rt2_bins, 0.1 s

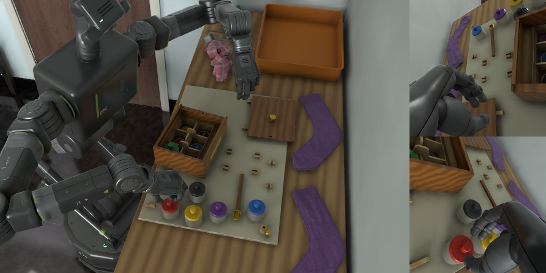R 439 -161 99, 0 0 -100, 50 87 0, 30, tips 15 24 125, 24 69 126, 6 69 126, -10 41 66, -21 39 60. L 432 262 163, 0 0 -100, -71 70 0, 16, tips 15 -32 124, 24 -63 125, 6 -62 125, -10 -40 66, -21 -39 59. Camera 867 -646 1074, -35 56 -75, 85 53 0

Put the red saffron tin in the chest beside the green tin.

0 128 128 122 128 128 128 205 128 128 128 128 128 128 128 128 128 128 128 128 128 128 128 128 128 128 128 128 128 211 128 128 128 128 128 128 128 128 128 128 128 128 128 128 128
